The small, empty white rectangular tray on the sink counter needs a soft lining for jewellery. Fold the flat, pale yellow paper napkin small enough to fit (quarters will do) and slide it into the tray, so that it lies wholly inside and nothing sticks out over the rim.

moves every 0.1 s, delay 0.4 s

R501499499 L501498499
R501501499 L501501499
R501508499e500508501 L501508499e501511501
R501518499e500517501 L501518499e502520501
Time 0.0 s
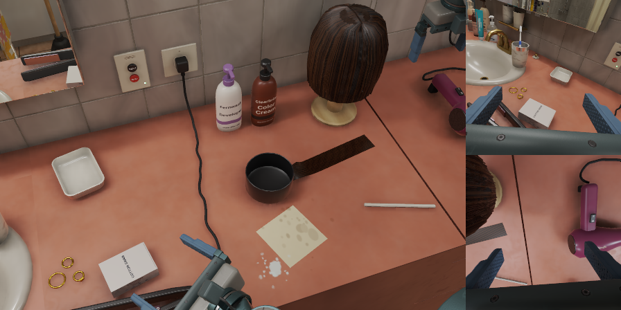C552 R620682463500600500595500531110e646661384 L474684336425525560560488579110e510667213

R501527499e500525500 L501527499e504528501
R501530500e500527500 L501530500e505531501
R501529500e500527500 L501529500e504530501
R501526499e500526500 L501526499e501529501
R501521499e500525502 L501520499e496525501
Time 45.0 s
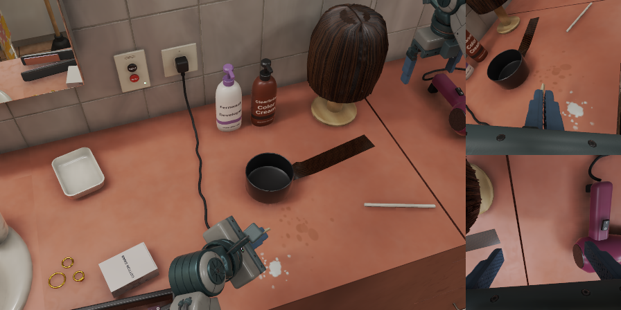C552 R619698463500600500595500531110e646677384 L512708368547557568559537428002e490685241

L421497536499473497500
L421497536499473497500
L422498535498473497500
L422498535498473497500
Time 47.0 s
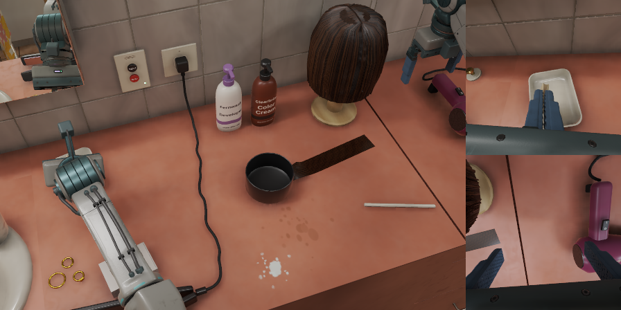C552 R620698463500600500595500531110e646677383 L416712413461563567592521533002e488683301

hold
L497507505
L493516510
L490525515
L490528516
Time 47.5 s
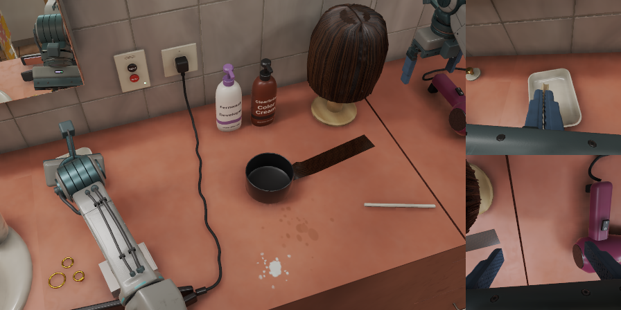C552 R620698464500600500595500531110e646677383 L416712413461563567592521533002e488683301

L496527514
L504523510
L511518506
L514515505
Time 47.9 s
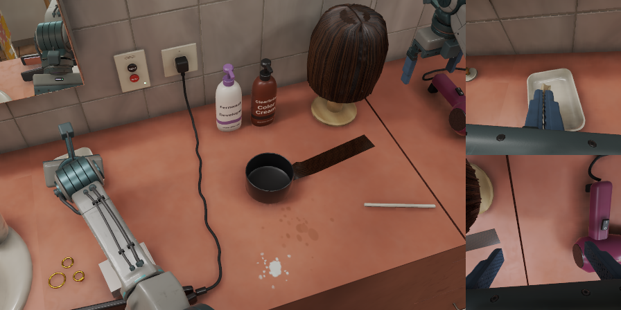C552 R620698463500600500595500531110e646677383 L414717416462563567592521533002e489682305

L514514504
L512513503501500500518
L508509502
L505504501
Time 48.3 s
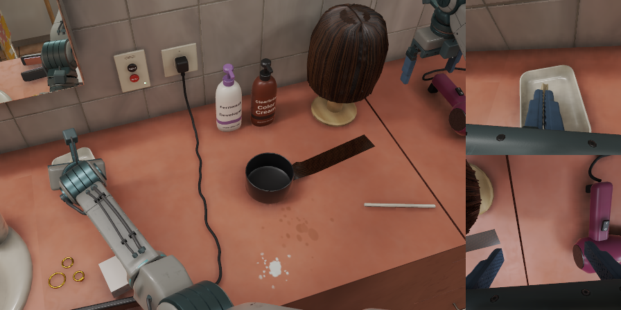C552 R619698464500600500595500531110e646677383 L413726420462563567592521533002e491680312

hold
hold
hold
hold
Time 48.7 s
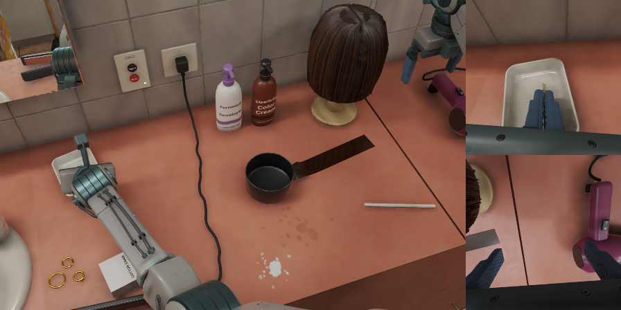C552 R620698464500600500595500531110e646677383 L417731422462563568592521533006e494682313

hold
hold
hold
L502497499
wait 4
L502490497
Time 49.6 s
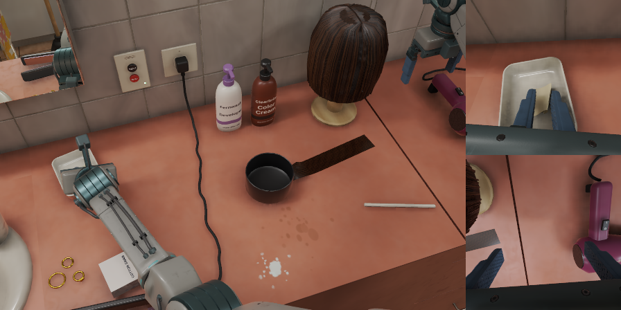C552 R620698463500600500595500531110e646677383 L418731422462563568592520533020e494682313

L503481494500500501509
L503474489
L504470483500500500530
L505466475
L506464469500500500540
L507468470
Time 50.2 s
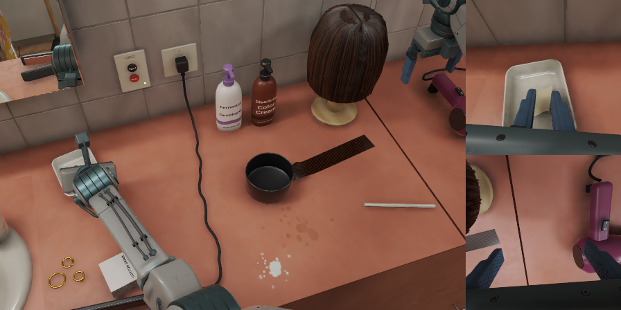C552 R619698464500600500595500531110e646677383 L418727420461563568592521533020e493684310

L506473475
L504483484
hold
L502496498
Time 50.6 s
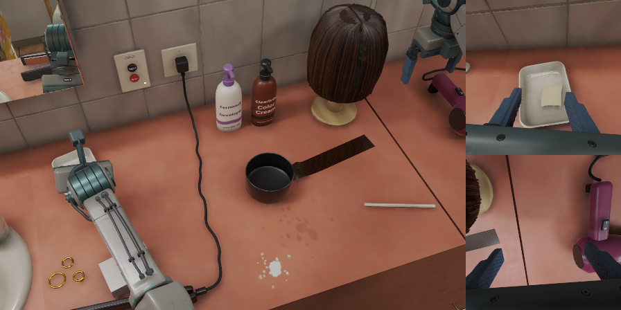C552 R619698463500600500595500531110e646677383 L419718413461563568592521533060e491686301

hold
hold
hold
hold
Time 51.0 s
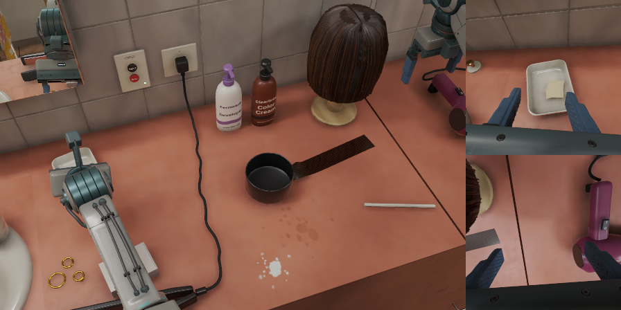C552 R620698463500600500595500531110e646677383 L420713408461563568592521533060e488686293

hold
L501498499
hold
hold
hold
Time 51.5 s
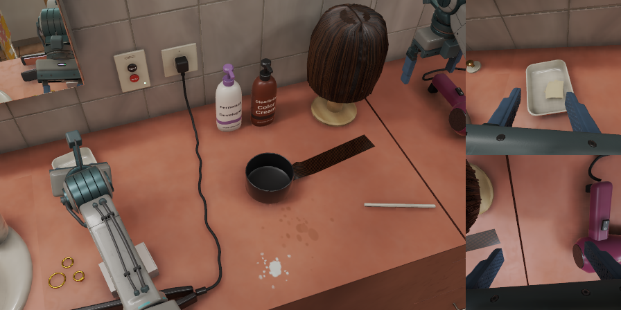C552 R619698463500600500595500531110e646677383 L420713408461563568592521533060e488686293

hold
hold
hold
hold
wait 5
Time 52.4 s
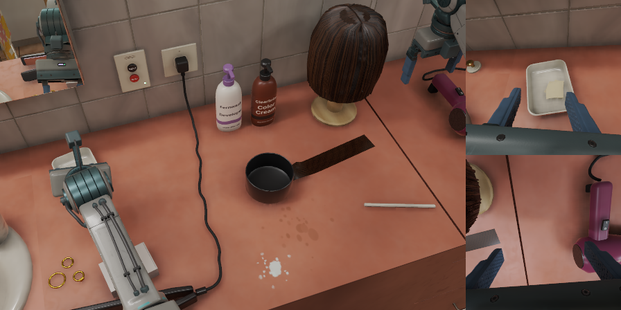C552 R620698463500600500595500531110e646677383 L420713408461563568592521533060e488686293

hold
hold
hold
hold
hold
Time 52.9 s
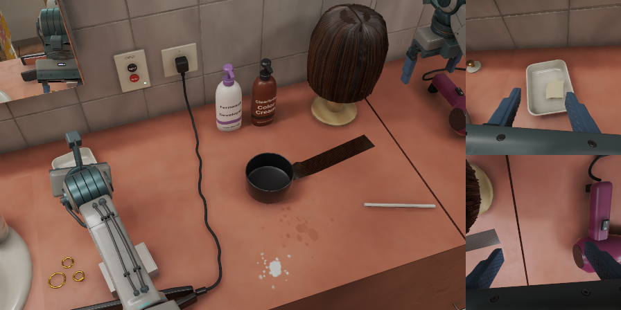C552 R620698463500600500595500531110e646677383 L420713408461563568592521533060e488686293

hold
hold
hold
hold
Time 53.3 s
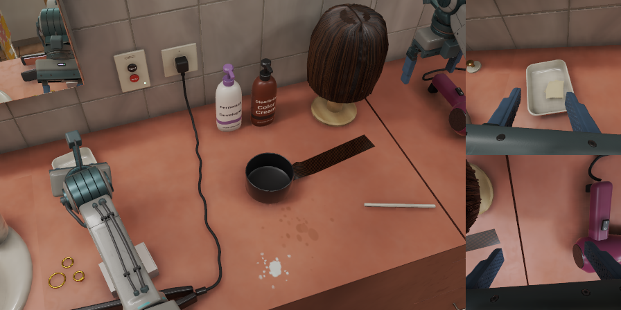C552 R620698463500600500595500531110e646677383 L420713408461563568592521533060e488686293

done
